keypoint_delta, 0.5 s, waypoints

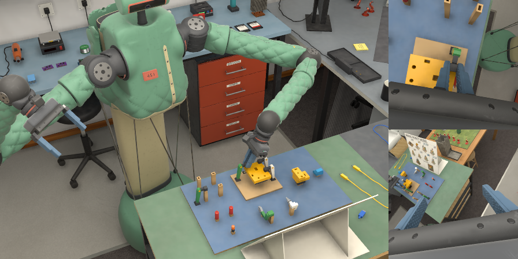R -400 845 971, 68 67 -29, -44 6 -90, 110. L 162 1292 1302, -38 91 -16, -37 1 93, 14. Base. Camera 1395, -3 65 76, 100 4 0

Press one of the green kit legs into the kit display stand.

R500500500499499501499499501 L500510500505499488495500513 B500500500
